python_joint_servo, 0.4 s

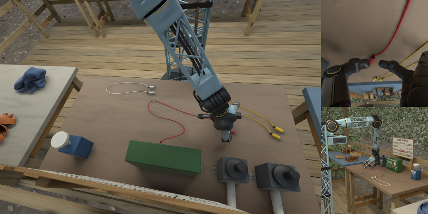R joints 15 81 34 93 -38 13 -142, 688 243 23, 1 43 -90, -99 14 5, 20, tips 0 -23 157, 30 123 159, 0 20 160, -30 124 157. Torso joints 813. Camera 967 37 698, -48 -17 -86, -13 98 -13
arm.servo_j([0.257, 1.419, 0.585, 1.631, -0.670, 0.226, -2.471])
arm.gripper.move(0.020)
arm.move_thumb(0.000, -0.023, 0.157)
arm.move_index(0.030, 0.123, 0.159)
arm.move_middle(0.000, 0.020, 0.160)
arm.move_ring(-0.030, 0.124, 0.157)
torso.move(0.813)

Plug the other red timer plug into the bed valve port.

arm.servo_j([0.252, 1.446, 0.578, 1.608, -0.679, 0.217, -2.474])
arm.move_thumb(0.000, -0.024, 0.157)
arm.move_index(0.030, 0.126, 0.156)
arm.move_middle(0.000, 0.021, 0.160)
